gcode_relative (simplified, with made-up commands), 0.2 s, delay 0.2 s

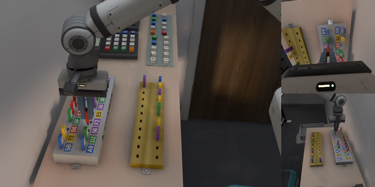R 692 150 67, -1 0 -100, 100 6 -1, 7. Camera 498 773 636, 8 -78 -62, -99 -12 3

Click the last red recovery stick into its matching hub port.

G91 G1 X15.6 Y-1.3 Z-10.9 A0.0 B0.0 C0.0 S0.0
